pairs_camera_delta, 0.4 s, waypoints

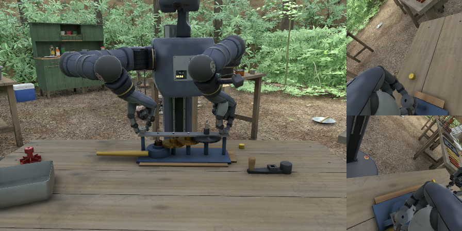R -98 40 826, 1 96 27, 80 -18 58, 10, tips 15 29 124, 15 64 125, 6 45 63, -10 43 57, -22 42 52. L 161 42 815, 1 96 27, -69 21 -69, 9, tips 15 -30 124, 15 -65 125, 7 -44 63, -10 -43 56, -22 -42 51. Base. Camera 360, -1 -96 -27

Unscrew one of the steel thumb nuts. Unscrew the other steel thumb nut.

R: position x=+0 y=+0 z=+0 rotation rx=+0.6 ry=+32.2 rz=+9.4 grip=+2 thumb thumb_x=+0 thumb_y=-2 thumb_z=+0 index index_x=+0 index_y=+2 index_z=+0 middle middle_x=+0 middle_y=+0 middle_z=+0 ring ring_x=+0 ring_y=+0 ring_z=-1 little little_x=+1 little_y=+0 little_z=-1 | L: position x=+1 y=-1 z=+0 rotation rx=+0.6 ry=+32.3 rz=+9.3 grip=+3 thumb thumb_x=+0 thumb_y=+2 thumb_z=+0 index index_x=+0 index_y=-2 index_z=+0 middle middle_x=+0 middle_y=+0 middle_z=+0 ring ring_x=+0 ring_y=+0 ring_z=+0 little little_x=+1 little_y=+0 little_z=-1 | base forward=+0 left=+0 turn_left=+0.0
